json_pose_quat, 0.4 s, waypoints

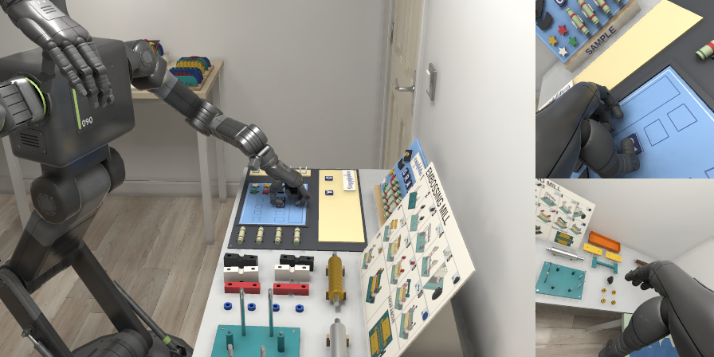R 424 -408 549, 0 0 -100, 100 0 0, 96, tips 15 -12 123, 21 106 124, 4 106 125, -13 107 122, -28 104 102. L 440 305 -2, 0 0 -100, -93 -37 0, 17, tips 16 -25 105, 17 -70 108, 7 -43 74, -10 -40 66, -21 -39 59. Base. Camera 1080 -1048 818, -42 80 -44, 89 45 -2
{"right": {"position": [0.424, -0.408, 0.549], "rotation": [0.002, -0.706, -0.708, 0.001], "gripper": 0.096, "thumb": [0.015, -0.012, 0.123], "index": [0.021, 0.106, 0.124], "middle": [0.004, 0.106, 0.125], "ring": [-0.013, 0.107, 0.122], "little": [-0.028, 0.104, 0.102]}, "left": {"position": [0.440, 0.305, -0.002], "rotation": [0.002, 0.827, -0.561, -0.001], "gripper": 0.017, "thumb": [0.016, -0.025, 0.105], "index": [0.017, -0.070, 0.108], "middle": [0.007, -0.043, 0.074], "ring": [-0.010, -0.040, 0.066], "little": [-0.021, -0.039, 0.059]}, "base": [0.000, 0.000, 0.000]}

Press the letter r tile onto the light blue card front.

{"right": {"position": [0.425, -0.408, 0.549], "rotation": [0.002, -0.706, -0.708, 0.002]}, "left": {"position": [0.440, 0.306, 0.004], "rotation": [0.002, 0.828, -0.561, -0.002], "gripper": 0.019, "thumb": [0.017, -0.023, 0.108], "middle": [0.007, -0.043, 0.073], "ring": [-0.010, -0.040, 0.065], "little": [-0.021, -0.039, 0.060]}}
